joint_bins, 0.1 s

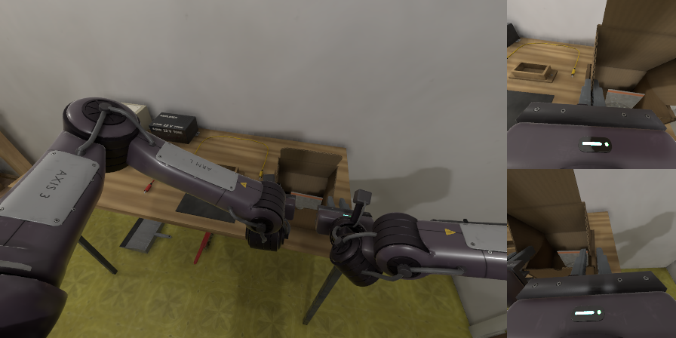R joints 98 42 -122 127 -29 -73 -39, 530 -107 150, 91 3 -42, 3 -100 0, 18. L joints 94 19 -118 109 -59 -73 -3, 568 53 125, 93 2 -38, 3 -100 2, 2. Torso joints 742. Base. Head 13 44. Camera 136 18 616, 70 16 -70, 22 -97 0

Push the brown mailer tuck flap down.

151 137 106 134 153 147 105 43 128 128 129 128 128 128 128 7 128 128 128 128 128 128
